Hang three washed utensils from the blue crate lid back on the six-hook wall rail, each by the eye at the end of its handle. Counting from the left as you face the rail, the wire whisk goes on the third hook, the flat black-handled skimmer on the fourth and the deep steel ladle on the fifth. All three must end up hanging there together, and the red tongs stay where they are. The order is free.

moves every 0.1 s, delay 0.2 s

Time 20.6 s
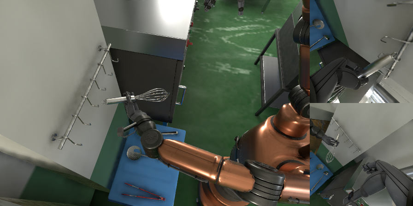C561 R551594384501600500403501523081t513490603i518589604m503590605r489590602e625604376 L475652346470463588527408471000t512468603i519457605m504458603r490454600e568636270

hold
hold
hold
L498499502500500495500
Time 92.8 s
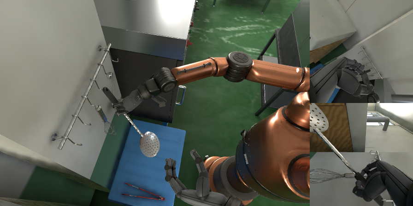C561 R465674341427568512453464419006t514525591i516550591m506538553r492535572e581654380 L515609279474492596583448518046t512490604i518432605m503432605r489431602e623580237

R493510508511497513500
R492510509512497513500
R490509510512498513500
R489508509512499513500
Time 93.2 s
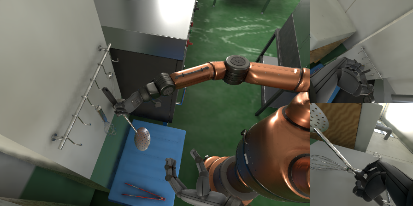C561 R461678345415549518465470411006t514525591i516550591m506538553r492535572e582660381 L515609279474492596583448518046t512490604i518432605m503432605r489431602e622580236

R489506510513501512500
R488506510514504511500
R488504510514505510500
R489504510513506508500
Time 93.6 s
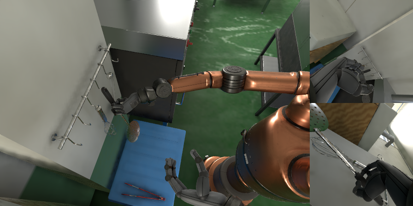C561 R456681350407528525469481407006t514525591i516550591m506538553r492535572e581668375 L515609279474492596583448518046t512490604i518432605m503432605r489431602e622580236

R494504506509504505500
hold
hold
hold
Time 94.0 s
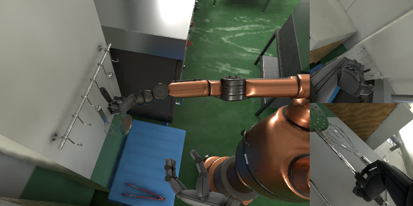C561 R452682353407514534465492407006t514525591i516550591m506538553r492535572e580669365 L515609278474492596583448518046t512490604i518432605m503432605r489431602e622580236

hold
R500500500
hold
R500500500e499496502
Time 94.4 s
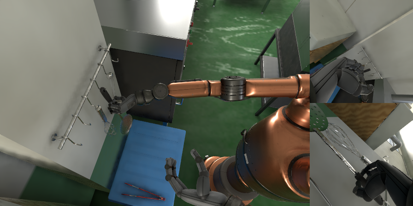C561 R452682353407514534465492407006t513525591i516550591m506538553r492535572e580669365 L515609279474492596583448518046t512490604i518432605m503432605r489431602e622580236

Re499495503
hold
Rt502513494i502487493r500500503
Rt500502499i500497499r500500501
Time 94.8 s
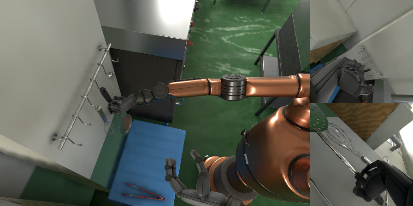C561 R452682353407514534465492407006t514525591i516550591m506538553r492535572e579668365 L515609279474492596583448518046t512490604i518432605m503432605r489431602e623580236

Rt500498500i500501500r500500499
R500500500t500496499i500503499r500500499
Rt500493500i500508499m500499501r500499498
Rt499487499i498517498m500499505r500499490
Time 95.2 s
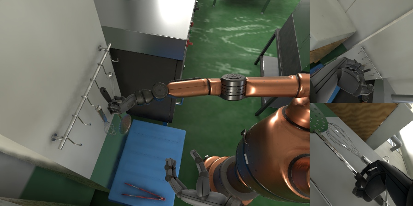C561 R452682353407514534465492407009t513523591i515552592m506538553r492535572e579668366 L515609279474492596583448518046t512490604i518432605m503432605r489431602e623580236

Rt500490500i498513500m500498506r500499487
Rt500495500i498507500m500499506r500499491
Rt500499500i499501500m500500505r500499494
Rr499500496
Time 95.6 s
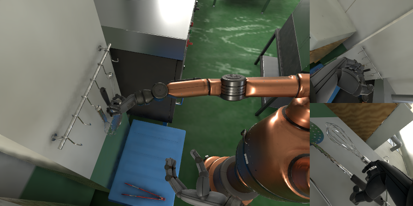C561 R452682353407515534465492407027t513512591i514567591m506536558r492534561e579668365 L515609279474492596583448518046t512490604i518432605m503432605r489431602e623580236

hold
R501500500
Rm500500501r500500499
hold
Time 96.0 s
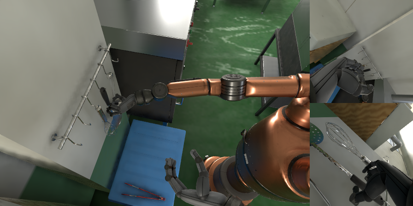C561 R452682353407515534465492407028t513512591i513567591m506537562r491534556e579668365 L515609279474492596583448518046t512490604i518432605m503432605r489431602e623580236

hold
hold
R501496500
R505493499500501501500
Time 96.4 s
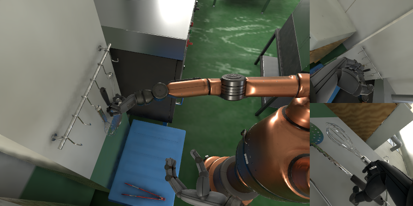C561 R452682353407515534465492407027t513512591i513567591m506537562r491533556e579668366 L515609279474492596583448518046t512490604i518432605m503432605r489431602e623580236

R512496496500500501500
R519502494e508483541
R523505496e509478537
R523505496e509477529
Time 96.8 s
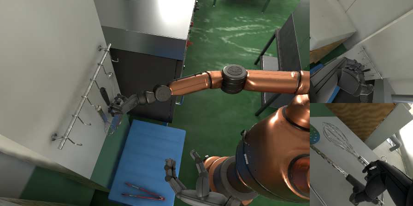C561 R455680352407513534465492407028t513512591i513567591m506537562r491533556e581666374 L515609279474492596583448518046t512490604i518432605m503432605r489431602e623580236

R526502494
R533501492
R540500493
R543500496
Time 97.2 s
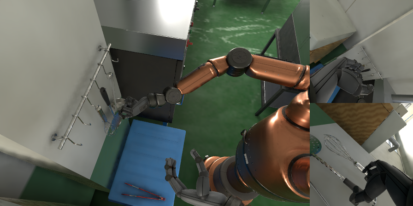C561 R467682350407514534465492407028t513512591i513567591m506537562r491533556e584656388 L515609279474492596583448518046t512490604i518432605m503432605r489431602e623580236

R542500497e517484525
R538499498e515489521
R532499499e513492517
R525499499e511492513
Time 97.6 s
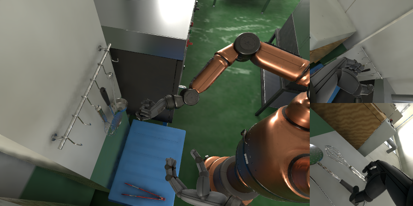C561 R485683348407514534464492407028t513512591i513567591m506537562r491533556e591647400 L515609279474492596583448518046t512490604i518432605m503432605r489431602e623580236

R518500499e507495508
Re504497504
R502499500
hold
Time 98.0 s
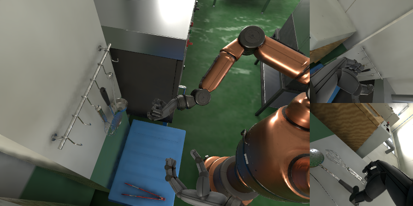C561 R495682348407514534465492407028t513512591i513567591m506537562r491533556e596644406 L515609279474492596583448518046t512490604i518432605m503432605r489431602e623580236

hold
R500500499
hold
R500500499
R500500499
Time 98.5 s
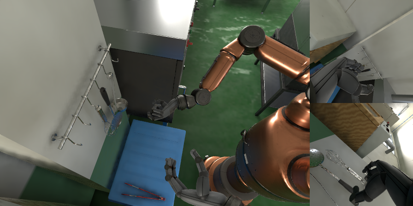C561 R495682348407514534465492407028t513512591i513567591m506537562r491533556e596643406 L515609279474492596583448518046t512490604i518432605m503432605r489431602e623580237

hold
hold
hold
hold
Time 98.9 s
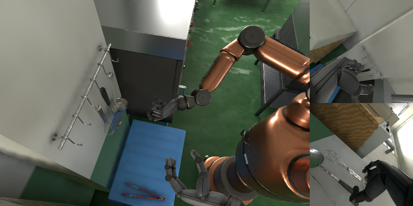C561 R495682348407514534465492407028t513512591i513567591m506537562r491533556e596644405 L515609279474492596583448518046t512490604i518432605m503432605r489431602e623580237

hold
hold
hold
hold
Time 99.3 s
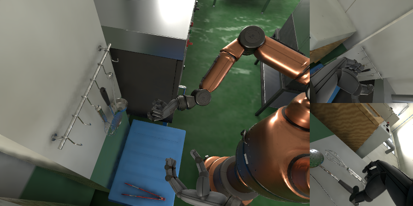C561 R495682348407514534465492407028t513512591i513567591m506537562r491533556e596644405 L515609279474492596583448518046t512490604i518432605m503432605r489431602e623580237

hold
hold
hold
hold
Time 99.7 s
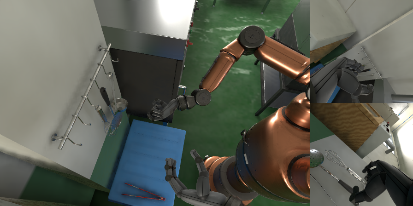C561 R495682348407514534465492407028t513512591i513567591m506537562r491533556e596644405 L515609279474492596583448518046t512490604i518432605m503432605r489431602e623580237

done
